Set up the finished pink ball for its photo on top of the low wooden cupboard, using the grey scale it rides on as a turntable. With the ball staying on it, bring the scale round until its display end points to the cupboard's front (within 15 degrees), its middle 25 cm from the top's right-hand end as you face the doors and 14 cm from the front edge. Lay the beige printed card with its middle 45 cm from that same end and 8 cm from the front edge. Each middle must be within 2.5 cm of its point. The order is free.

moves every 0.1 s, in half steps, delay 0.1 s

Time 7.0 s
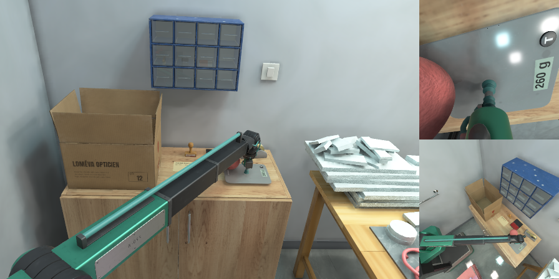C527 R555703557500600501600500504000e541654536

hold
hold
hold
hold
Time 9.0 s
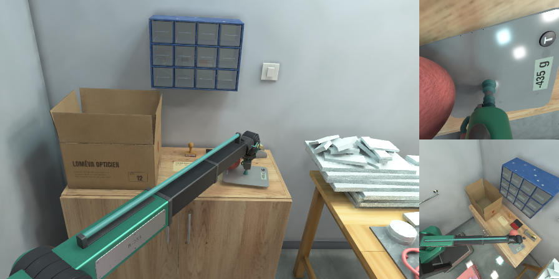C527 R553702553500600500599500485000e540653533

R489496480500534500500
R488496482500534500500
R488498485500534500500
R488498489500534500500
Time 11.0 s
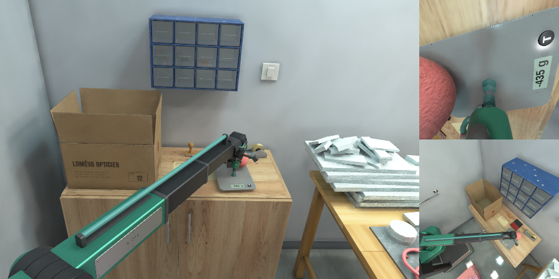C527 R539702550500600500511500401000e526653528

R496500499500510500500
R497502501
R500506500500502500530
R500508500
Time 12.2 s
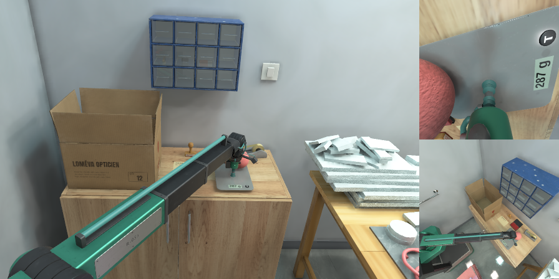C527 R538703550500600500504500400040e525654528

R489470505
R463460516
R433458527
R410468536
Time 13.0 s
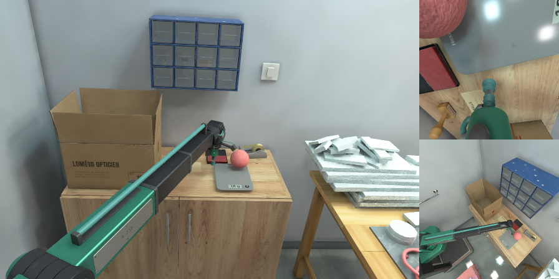C527 R511693561500600500504500400040e503645537

R401512539
R405520540
R413526535
R436526527
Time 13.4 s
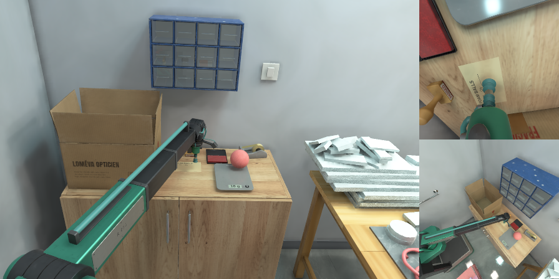C527 R489696569500600500504500400040e484647545

R460520516
R480510508
R493504503
hold
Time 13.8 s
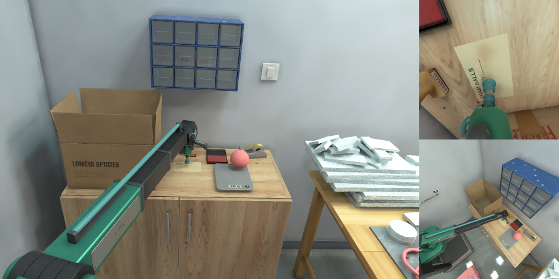C527 R481700572500600500504500400040e475651548

hold
R500508500
R500520500
R500528500
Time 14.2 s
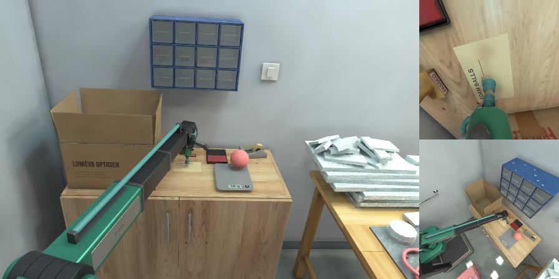C527 R482701572500600500504500400040e475652548

R500528500
R500522500
R500514500
R500506500
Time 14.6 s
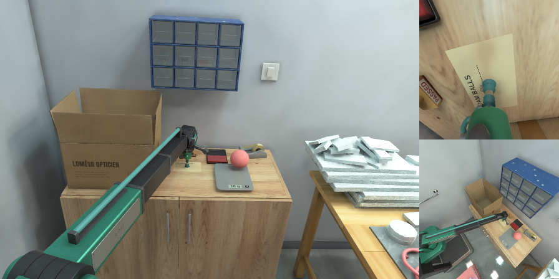C527 R482707572500600500504500400040e475657548

R500504500
R500504500500500500460
hold
hold
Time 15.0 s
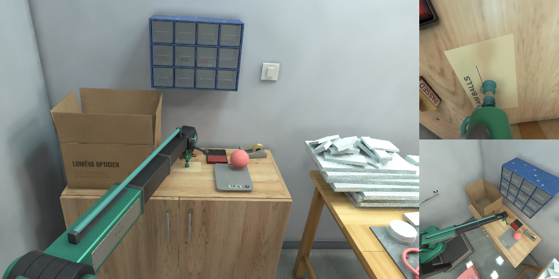C527 R482707572500600500504500400040e475658548

hold
hold
hold
hold
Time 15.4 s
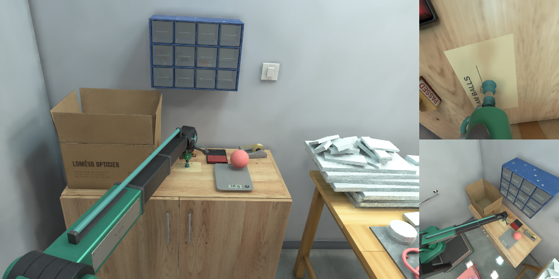C527 R482707572500600500504500400000e475658548

hold
R500500500
R500496500
R500490500
R500484500
R500482500
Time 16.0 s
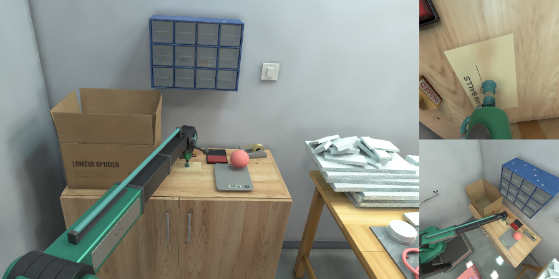C527 R482706572500600500504500400000e475657548

hold
hold
R500500500
hold
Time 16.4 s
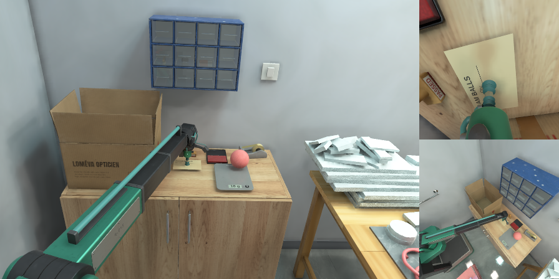C527 R482704572500600500504500400000e475655548

R501498498
R503496488
R505492472
R509488448
R511488427
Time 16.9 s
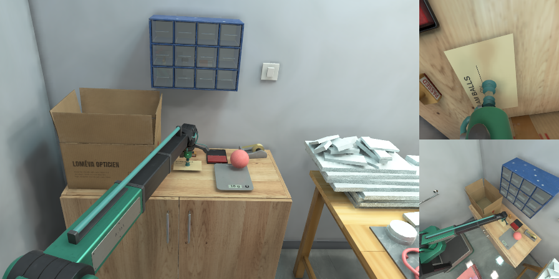C527 R482703568500600500504500400000e475654545

R512490414
R516494409
R515500406
R513506410
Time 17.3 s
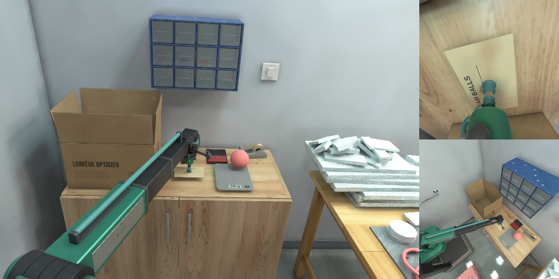C527 R486701549500600500504500400000e477652528

R513518424
R511526442
R505526467
R502520487500500500530
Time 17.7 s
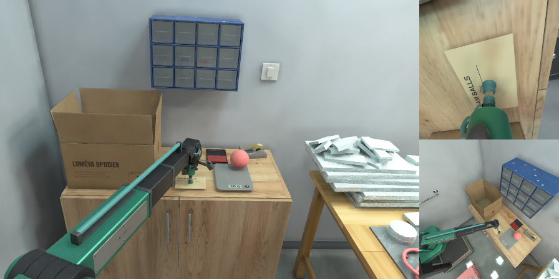C527 R488705534500600500504500400000e479655511

R501514498
hold
hold
hold
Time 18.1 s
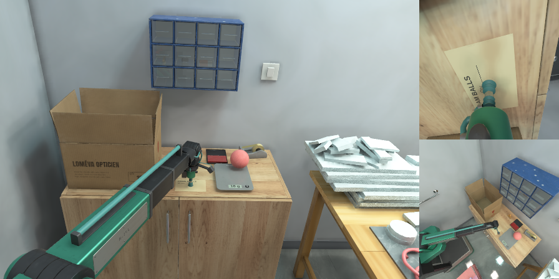C527 R488707533500600500504500400040e479657510

hold
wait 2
R500486500
R499466497
R501436491
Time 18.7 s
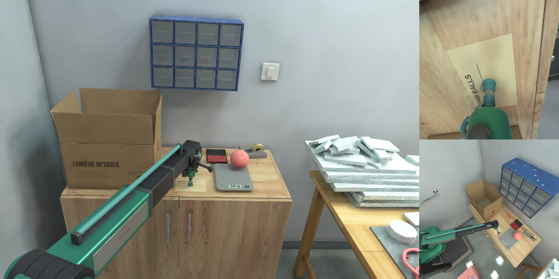C527 R488705533500600500504500400040e479656510

R501410484
R501404470
R501412460
R500434464
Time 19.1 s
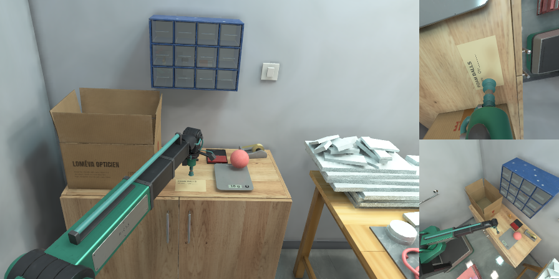C527 R488686528500600500504500400040e479642506

R501460474
R500482486
hold
hold
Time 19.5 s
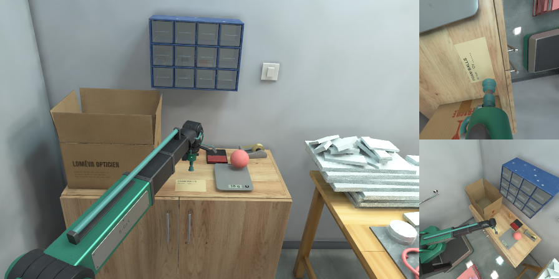C527 R488679523500600500504500400040e479633500

hold
hold
hold
hold
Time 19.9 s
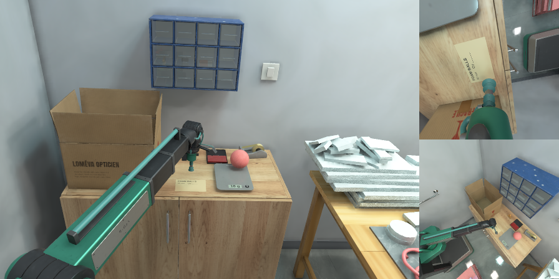C527 R488679523500600500504500400040e479633500

hold
hold
hold
hold
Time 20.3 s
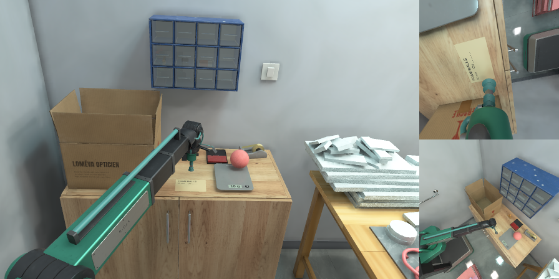C527 R488679523500600500504500400040e479633500

done
